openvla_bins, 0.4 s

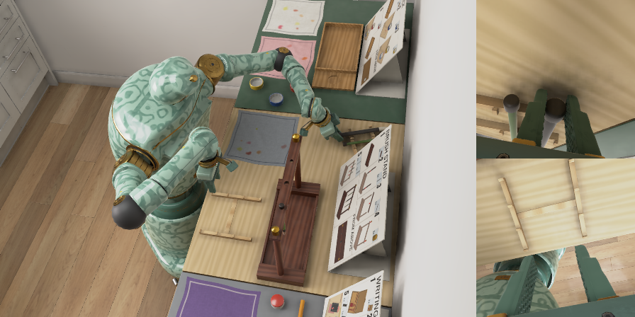R -75 76 1702, 12 60 79, -24 79 -56, 42. L 382 -86 2038, 59 45 67, -9 -79 61, 20. Base. Camera 1627, -12 -60 -79

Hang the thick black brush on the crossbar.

128 128 128 128 128 128 98 117 114 92 109 110 125 0 128 128 128
